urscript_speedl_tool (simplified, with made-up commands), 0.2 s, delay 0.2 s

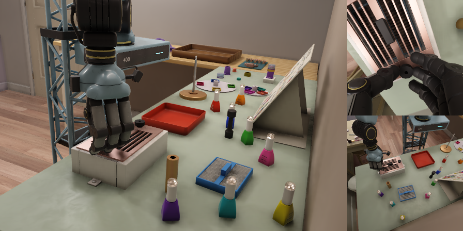R -141 313 630, 0 100 -2, 61 -2 -79, 21, tips 0 -21 176, 30 18 177, 0 23 179, -30 19 177. Camera 407, 2 36 93, 100 -6 0

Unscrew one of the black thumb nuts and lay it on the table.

speedl(in_tool([-0.004, 0.004, -0.001, 0.01, 0.05, -1.89]), a=5)
rq_move(244)
set_thumb([0.000, 0.000, 0.000])
set_index([0.000, 0.000, 0.000])
set_middle([0.000, 0.000, 0.000])
set_ring([0.000, 0.000, 0.000])
